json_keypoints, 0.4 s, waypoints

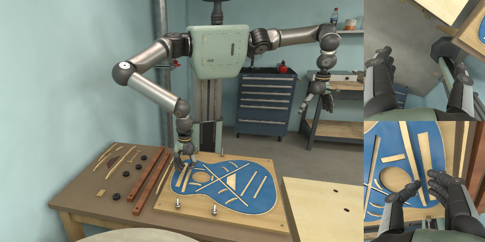R 415 -251 63, 0 -2 -100, -50 -87 1, 13, tips 0 -16 144, 23 15 146, 0 15 146, -23 15 146. L 371 415 275, -1 0 -100, 0 -100 0, 126, tips 0 76 145, 23 -74 147, 0 -74 147, -23 -74 147. Base. Camera 1226 -391 670, -90 15 -41, 17 98 -3
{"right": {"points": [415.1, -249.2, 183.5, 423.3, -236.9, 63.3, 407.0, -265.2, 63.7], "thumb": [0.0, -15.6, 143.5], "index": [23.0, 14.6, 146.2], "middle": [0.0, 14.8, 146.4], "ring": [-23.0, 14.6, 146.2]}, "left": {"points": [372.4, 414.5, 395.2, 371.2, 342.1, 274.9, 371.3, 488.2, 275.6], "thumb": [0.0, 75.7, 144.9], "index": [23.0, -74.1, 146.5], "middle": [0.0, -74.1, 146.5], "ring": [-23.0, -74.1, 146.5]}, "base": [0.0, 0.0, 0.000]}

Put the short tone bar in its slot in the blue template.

{"right": {"points": [375.8, -328.6, 191.2, 390.6, -321.1, 71.1, 360.2, -337.9, 71.3], "thumb": [0.0, -17.0, 144.5], "index": [23.0, 15.3, 146.2], "middle": [0.0, 15.4, 146.3], "ring": [-23.0, 15.2, 146.1]}, "left": {"points": [371.5, 413.2, 396.0, 370.5, 340.8, 275.6, 370.6, 486.9, 276.4]}, "base": [0.1, 0.1, 0.000]}
